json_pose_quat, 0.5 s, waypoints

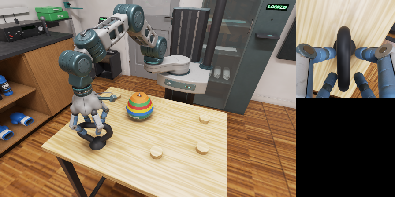R 652 -190 109, 0 0 -100, 92 -39 0, 56, tips 0 -38 158, 37 0 158, 0 37 157, -38 0 158. Base. Camera 982 180 558, -76 -31 -58, -38 92 0
{"arm": {"position": [0.652, -0.190, 0.109], "rotation": [0.001, 0.835, 0.551, -0.001], "gripper": 0.056, "thumb": [0.000, -0.038, 0.158], "index": [0.037, 0.000, 0.158], "middle": [0.000, 0.037, 0.157], "ring": [-0.038, 0.000, 0.158]}, "base": [0.000, 0.000, 0.000]}

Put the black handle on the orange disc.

{"arm": {"position": [0.648, -0.191, 0.109], "gripper": 0.019, "thumb": [0.000, -0.023, 0.156], "index": [0.022, 0.000, 0.155], "middle": [0.000, 0.022, 0.155], "ring": [-0.021, 0.000, 0.155]}}
